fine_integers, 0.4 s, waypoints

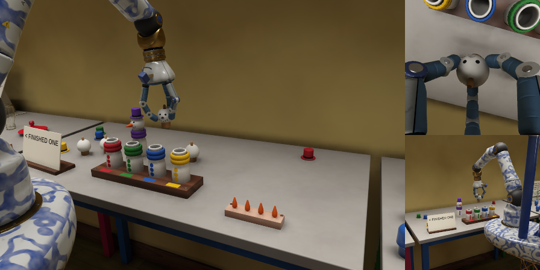R 481 -222 171, -5 -11 -99, 65 75 -12, 39, tips 0 -27 146, 24 14 146, -25 14 146. Base. Camera -375 -398 392, 95 8 -31, 7 -100 -4
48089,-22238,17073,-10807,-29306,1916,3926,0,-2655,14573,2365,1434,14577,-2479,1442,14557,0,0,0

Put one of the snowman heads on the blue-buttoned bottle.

40728,-20591,16401,-14690,-27180,1842,2433,0,-650,13662,-88,-62,13201,90,-40,13171,-4,23,1
